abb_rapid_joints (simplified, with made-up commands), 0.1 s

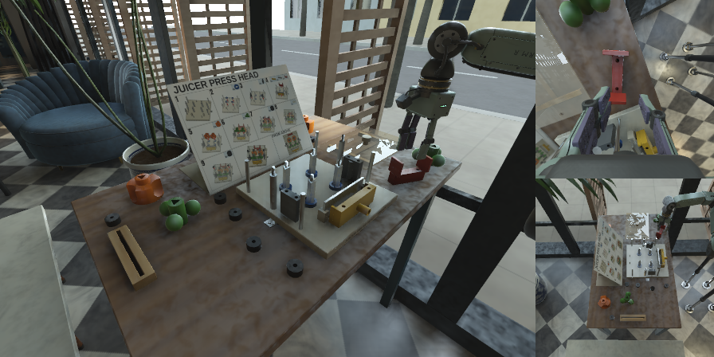R joints 104 101 -76 118 -73 97 -48, 526 -275 117, -1 0 -100, -91 41 1, 46. Torso joints 611. Base. Camera 313 407 422, 64 -55 -54, -66 -75 -1
MoveAbsJ [103.5,101.4,-75.6,118.4,-72.8,97.2,-48.2], v10, fine, tool0;
g_MoveTo 46.0;
Set_torso [611.1];
Set_base [0.0,0.0,0.0];

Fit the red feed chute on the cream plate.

MoveAbsJ [103.9,100.6,-77.5,115.9,-75.2,96.4,-49.0], v200, fine, tool0;
Set_base [0.2,-0.1,0.0];
